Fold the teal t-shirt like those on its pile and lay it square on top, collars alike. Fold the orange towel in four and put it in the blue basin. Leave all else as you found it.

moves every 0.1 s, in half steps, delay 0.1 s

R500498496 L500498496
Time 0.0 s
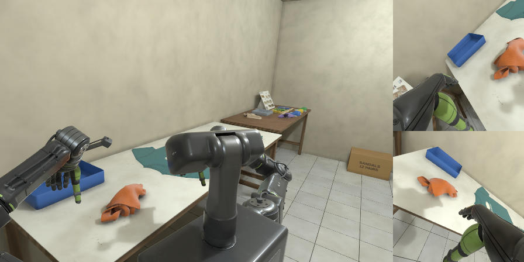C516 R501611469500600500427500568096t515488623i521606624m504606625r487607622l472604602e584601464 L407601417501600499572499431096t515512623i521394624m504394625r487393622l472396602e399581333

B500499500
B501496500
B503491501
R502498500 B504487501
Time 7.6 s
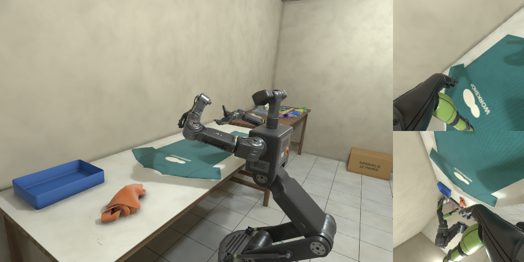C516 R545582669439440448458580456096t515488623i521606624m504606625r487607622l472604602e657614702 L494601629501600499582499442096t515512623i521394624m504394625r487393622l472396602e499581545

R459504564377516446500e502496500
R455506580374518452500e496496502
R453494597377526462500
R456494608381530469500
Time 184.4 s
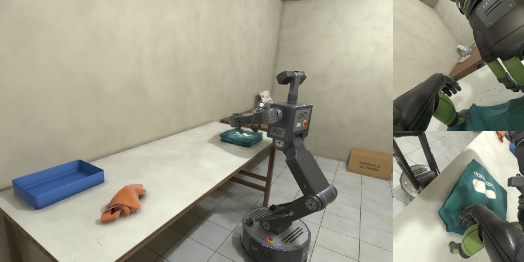C516 R651640786518595524443530424049t515515624i521579625m504579625r487580622l472582610e724591773 L615638805515588546473548417050t515486624i521421625m504421625r487420621l472418609e581599690

R509496509 L511496509
R508492503500500500500 L506492503502498500500
R508482501498500502500 L504482500
R508472499 L504474498
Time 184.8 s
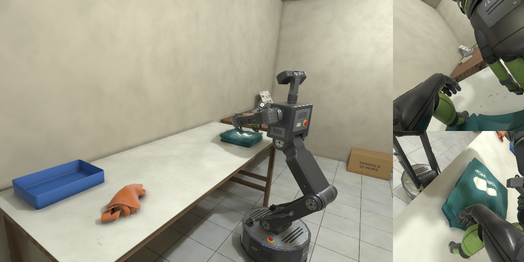C516 R653640789518595524443530424049t515515624i521579625m504579625r487580622l472582610e725589773 L617638809515587548475550417050t515486624i521421625m504421625r487420621l472418609e585599693

R508464497498500502500 L504464498
R507458495498500502500 L502458496e493474505
R507456495498500502500 L502458496
R507458495498500502500 L503460494
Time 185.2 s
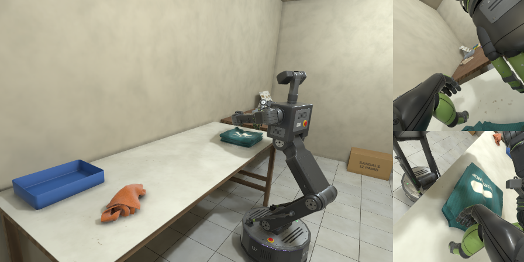C516 R655633789517596523443528423049t515515624i521579625m504579625r487580622l472582610e727587773 L618631810514587548475550417050t515486624i521421625m504421625r487420621l472418609e584595693

R505468494498500502500 L503468494
R503476494 L500476496
L502486496
R500494498
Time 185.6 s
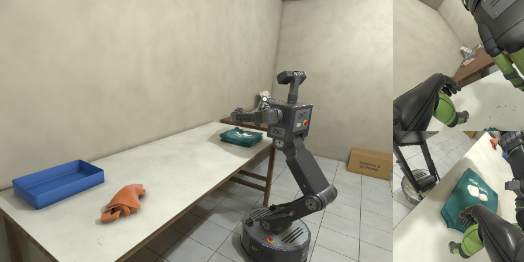C516 R656626788515597521442526422049t515515624i521579625m504579625r487580622l472582610e728585773 L618625809514587548475550417050t515486624i521421625m504421625r487420621l472418609e582592694

hold
hold
R500490496500502500500t500499500m500501500r500501500l500501500 L493490487498500500500i500499500m500499500r500499500l500499500
R498482496498504502500t500497500i500502500m500502500r500502500l500502500 L486482476496500502500t500502500i500497500m500498500r500498500l500498500
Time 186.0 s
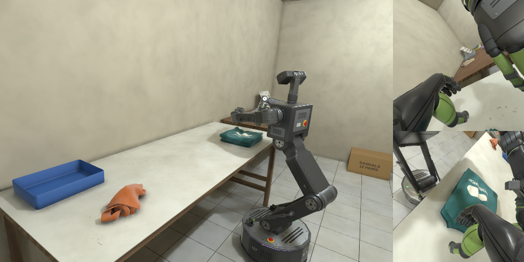C516 R656625788516597521442526423050t515515624i521579625m504579625r487580622l472582610e728585773 L618624809514587547475549417050t515486624i521421625m504421625r487420621l472418609e581591693

R497470494496506504500 L478470465492502503500
R497462494496510504500t500496500i500504500m500503500r500503500l500503500 L473462457490502503500t500503500i500496500m500497500r500497500l500497500
R497458494495512506500 L465456448485502504500
R495460491493514505500t501497500i500503500m500503500r500503500l500503500 L460456441483504506500t500503500i500497500m500497500r500496500l501498500e457460471
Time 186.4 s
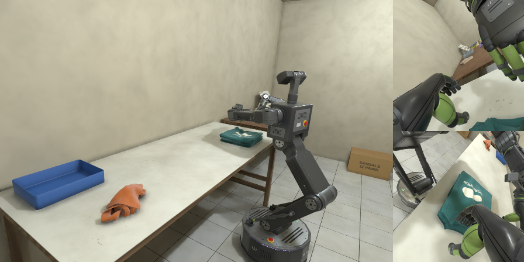C516 R656619787514597517437522426056t514511624i521582625m504582625r487582622l472585610e728584773 L613618802513590542474543414056t515488624i521418625m504418625r487418621l472415609e575588690

R495466489493516505500 L459464437483504504500l500498500e457466467
R493472489495518506500t500498500i500502500m500503500r500502500l500502500 L459474435485502504500t500503500i500498500m500498500l500498500e458470463
R491476491497520506500e510492497 L457480435485500504500
R491480491497524508500t500498500i500502500r500502500l500501500e515492496 L457482435485500504500t500502500m500498500r500499500l500499500
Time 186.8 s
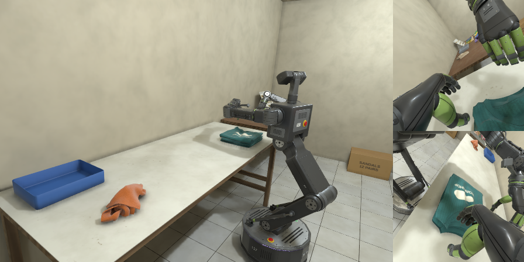C516 R654613786512599511427516433061t515509624i521585625m504585625r487585622l472588610e729582773 L603612788509595531470532410061t515491624i521415625m504415625r487415621l472412609e565580682

R491482489495524508500e515494496 L457482433486500502500i500499500
R491486487495524506500t500498500m500501500r500502500l500501500e515496496 L457486431486498502500t500501500i500498500m500498500r500498500
R492484485497524506500 L455486433485498504500t500501500l500499500
R490484485497524506500i500501500m500502500r500502500l501501499 L455486431485500504500t500502500m500498500r500498500l501500500
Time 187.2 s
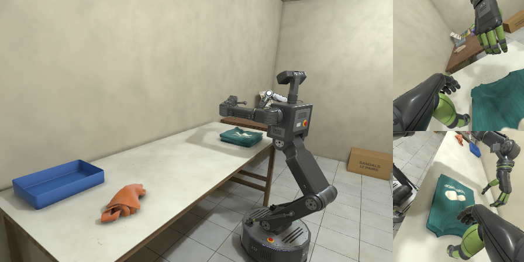C516 R652609783508599506414510450064t515507624i521586625m504586625r487587622l472589609e734581771 L592608772506598519471520407064t515493624i521413625m504413625r487413621l472411609e555575669

R487486487497524508500r500501500 L457490429487500505500m500499500l501499500
R487488487497524508500t500498500i500502500m500502500r500502500l500503499 L456490429487498505500i500499500m500498500r500498500
R486490484497524506500r500501500l499504499 L456490429486498502500t500501500m500499500l500498500
R486492484497524506500i500502500r500501500 L456492429486498502500t500501500i500498500m500499500
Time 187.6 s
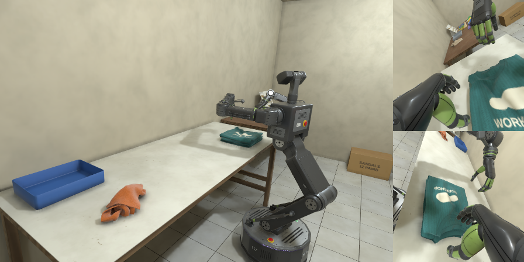C516 R649607781505600503407505464067t515506624i521588625m504588625r487589622l473588610e736580770 L583607758503599511471511405067t515494624i521412625m504412625r487411621l473410609e550573660

R488494485497522506500 L459496433487500505500
R489494487497518506500m500501500r500501500l500501500 L464496442489500505500t500501500m500499500l499498499
R491496489498514504500 L473496455492500503500e491490469
R493498491498510502500 L481498468494500501500e494488477
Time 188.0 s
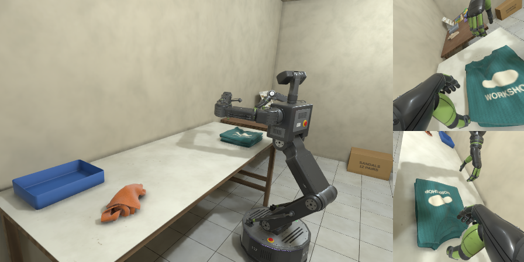C516 R646606778501600501402501479069t515505624i521589625m504589625r487589622l472591609e738580770 L575606745500600502471502404069t515495624i521411625m504411625r487411621l473411609e546572650

R497498494500504502500 L490498483e497496490
hold
R500498498500500500500
hold
R500498496 L500500496
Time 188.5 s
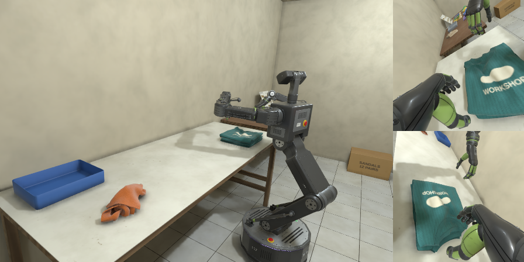C516 R646606777500600500402500482069t515505624i521589625m504589625r487590622l473590609e739580769 L573606742500600500471500404069t515495624i521411625m504411625r487411621l473412610e545571647

R499498488500502500500 L493500487500498500500
R496500477500508500500 L485500476
R494500463500512500500 L474500463500496500500
R491500453500516500500 L465502452500494500500
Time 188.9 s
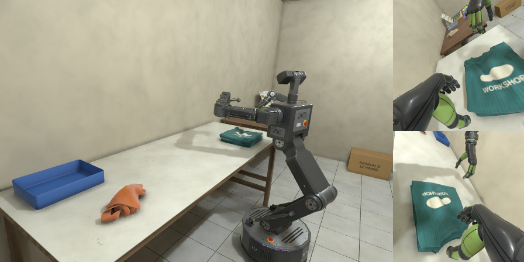C516 R645607774500600500401500486069t515505624i521589625m504589625r487590622l473590609e740580769 L571606739500600500472500404069t515495624i521411625m504411625r487411621l473412610e544571642

R488502442500520500500 L458502441500494500500
R487504436500522500500 L453502434500494500500
R487502434500522500500 L451504432500494500500
R489502434500522500500 L451504432500494500500
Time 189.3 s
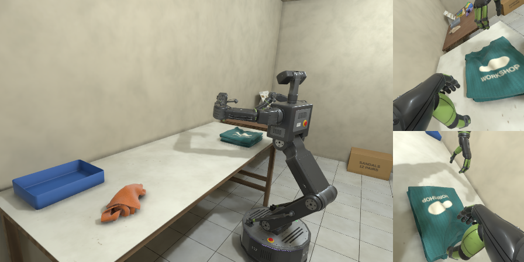C516 R643607764500600500400500499069t515505624i521589625m504589625r487590622l473590609e740580769 L562607728500600500477500403069t515495624i521411625m504411625r487411621l473412610e543573631

R490504441500520500500 L454504439500494500500e503500438
R492504449500516500500 L461502447500494500500
R494502463500512500500 L472500461
R495500473500510500500 L483500474498498500500
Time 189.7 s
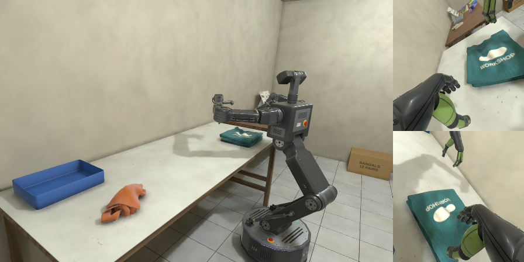C516 R641608750500600500401500514069t515505624i521589625m504589625r487590622l473590609e734579771 L551608714500600501482501402069t515495624i521411625m504411625r487411621l473412610e544574615

R500498486 L491498487
L498498496
hold
hold
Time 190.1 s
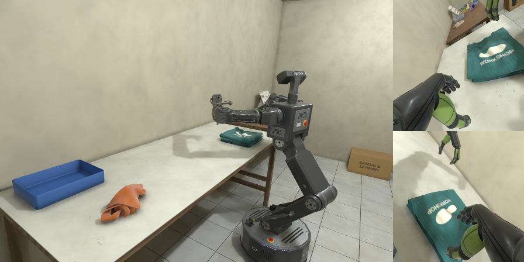C516 R640609748500600501402500518069t515505624i521589625m504589625r487590622l473590609e733579772 L550609711500600500482500402069t515495624i521411625m504411625r487411621l473412610e544574614

hold
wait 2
R502500500 L502498500
hold
hold
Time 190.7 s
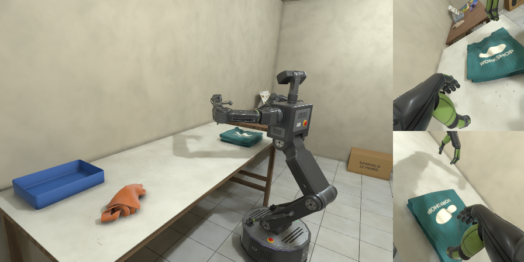C516 R640609748500600500402500518069t515505624i521589625m504589625r487590622l473590609e733579772 L550609712500600500482500402069t515495624i521411625m504411625r487411621l473412610e544574614

hold
B500501500
B499504501
B499508501
B498512502
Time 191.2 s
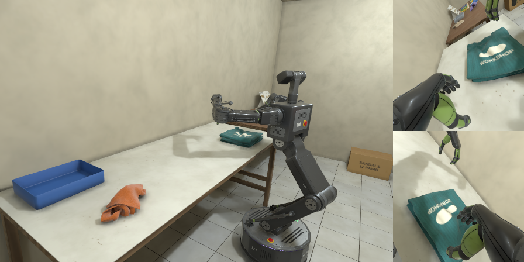C516 R640609748500600500402500518069t515505624i521589625m504589625r487590622l473590609e732579771 L549609711500600500482500402069t515495624i521411625m504411625r487411621l473412610e543574614

R499498494500500500500 L498498496 B497516503
B497521503
B496525503
B495528504
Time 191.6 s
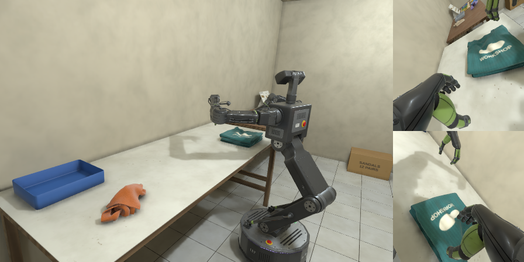C516 R633609740500600500401500517069t515505624i521589625m504589625r487590622l473590609e725579764 L543609703500600500483500401069t515495624i521411625m504411625r487411621l473412610e537574605

B495532506
B494536506
B493539506
B493542506
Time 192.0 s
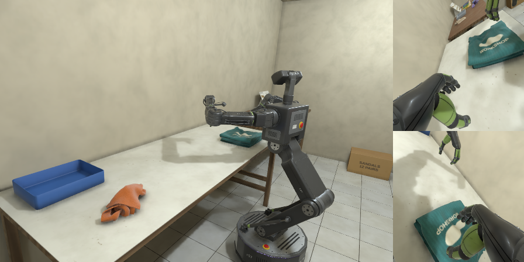C516 R623609729500600500401500515069t515505624i521589625m504589625r487590622l473590609e716579757 L533609691500600500485500401069t515495624i521411625m504411625r487411621l473412610e531574595

B492546507
B492549508
B491552509
B491555509
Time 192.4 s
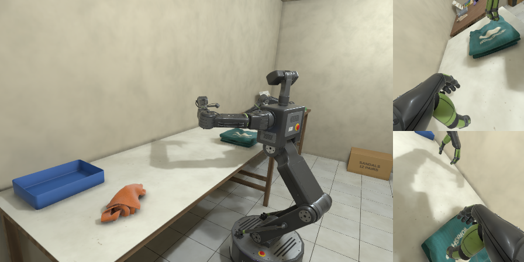C516 R608609712500600500401500513069t515505624i521589625m504589625r487590622l473590609e701579742 L519609672500600500487500401069t515495624i521411625m504411625r487411621l473412610e519574577

B490557509
B490559509
B489561509
B489563510
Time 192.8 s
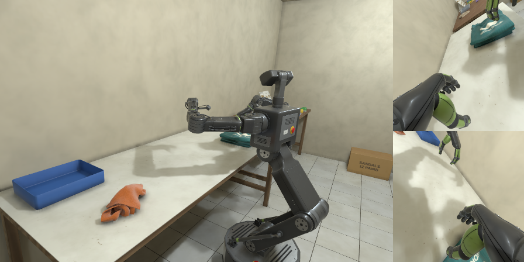C516 R589609690500600500401500510069t515505624i521589625m504589625r487590622l473590609e682579724 L502609648500600500490500401069t515495624i521411625m504411625r487411621l473412610e505574553

B489566511
B489566511
B489567510
B488568510
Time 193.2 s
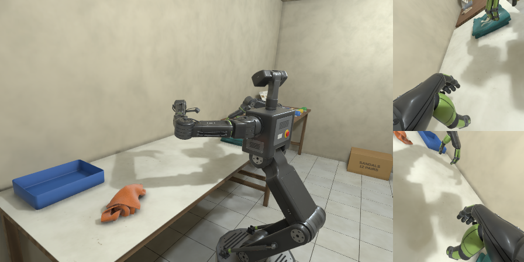C516 R567609662500600500400500507069t515505624i521589625m504589625r487590622l473590609e656579696 L481609616500600500493500400069t515495624i521411625m504411625r487411621l473412610e486574519

B488570511
B488570511
B488570511
B488570511
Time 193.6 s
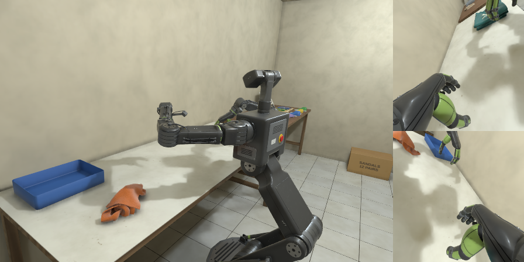C516 R549609638500600500400500504069t515505624i521589625m504589625r487590622l473590609e640579678 L465609590500600500496500400069t515495624i521411625m504411625r487411621l473412610e474574496

B488569511
R502498500 B488568511
B488568511
B489567511
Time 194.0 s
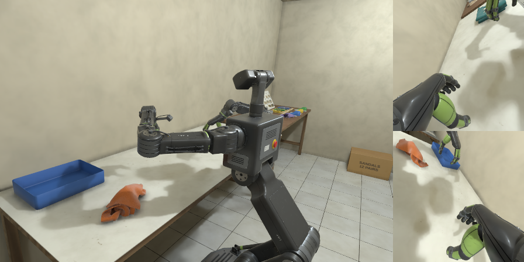C516 R530609610500600500400500500069t515505624i521589625m504589625r487590622l473590609e619579653 L447609559500600500500500400069t515495624i521411625m504411625r487411621l473412610e460574466

B489565510
B489564510
B489562510
B490561510
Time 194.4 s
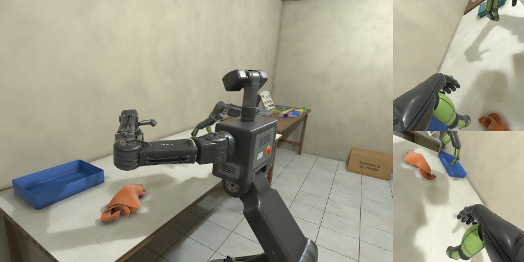C516 R513609584500600500400500497069t515505624i521589625m504589625r487590622l473590609e601579629 L431609530500600500503500400069t515495624i521411625m504411625r487411621l473412610e447574437

B490558509
B491556508
B491553508
B491550508
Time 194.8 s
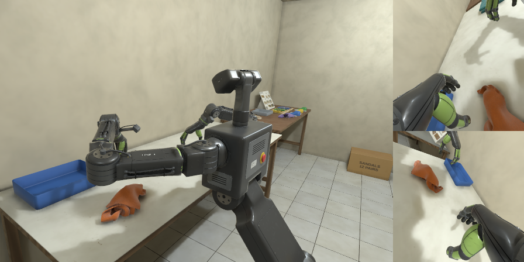C516 R498609560500600500400500495069t515505624i521589625m504589625r487590622l473590609e585579607 L418609503500600500505500400069t515495624i521411625m504411625r487411621l473412610e436574411

B492547508
B493543507
B493540506
B494537506
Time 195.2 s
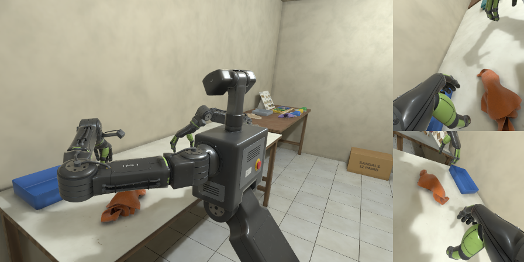C516 R486609538500600500400500492069t515505624i521589625m504589625r487590622l473590609e570579585 L408609480500600500508500400069t515495624i521411625m504411625r487411621l473412610e427574385

B494534505
B495530505
B496526504
B497521503
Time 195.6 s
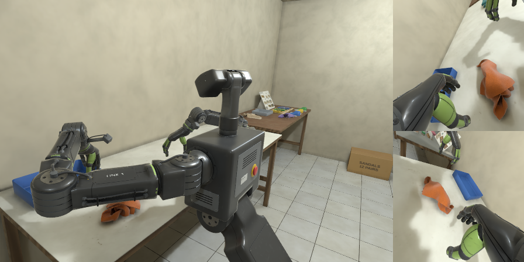C516 R479609526500600500400500491069t515505624i521589625m504589625r487590622l473590609e563579576 L402609467500600500509500400069t515495624i521411625m504411625r487411621l473412610e423574373

B497518502
B497514502
B498510502
B499505501
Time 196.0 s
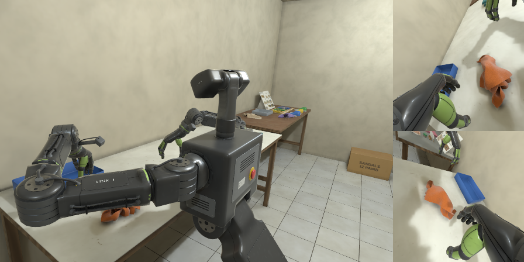C516 R476609519500600500400500490069t515505624i521589625m504589625r487590622l473590609e559579568 L399609460500600500510500400069t515495624i521411625m504411625r487411621l473412610e420574365

hold
hold
hold
hold
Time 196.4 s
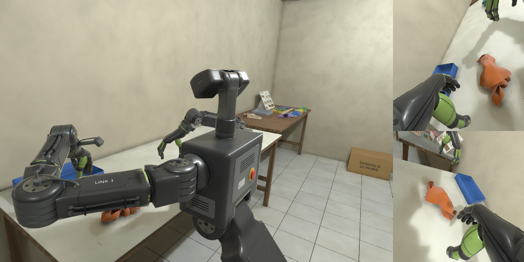C516 R476609519500600500401500490069t515505624i521589625m504589625r487590622l473590609e558579567 L399609459500600500510500401069t515495624i521411625m504411625r487411621l473412610e420574364

hold
R497508494500500502500 L500504498504502500500
R493518489499500506500t500501500i500498500m500498500r500498500l499500500 L500512502506506501500t500499500i500502500r501501500l500498499
R490530485499498508500l499500500 L502522504510510499500t500494500i500504500m500502500
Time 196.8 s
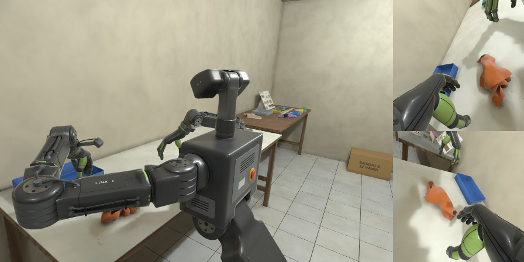C516 R475610518499600500401499490069t515505624i521589625m504589625r487590622l473590609e558580567 L398610459500600502509502400069t515495624i521411625m504411625r487411621l473412610e420575363

R486540480499498510500t500502500m501500500r500497500l500499500 L501528506514512500500t500497500i500503500m500503500r500503500l500499500
R483548474499498512500t500507500i500497500m500499500 L501534506518516498500t500493500i500504500
R479552470498496514500t500504500i500497500m500497500r500497500l500499500 L501538506520518498500t500499500i500502500m500504500r500503500l499500499
R479552470498496516500t500507500i500495500m500497500 L501538506520518500500t500496500i500503500m500501500r500502500
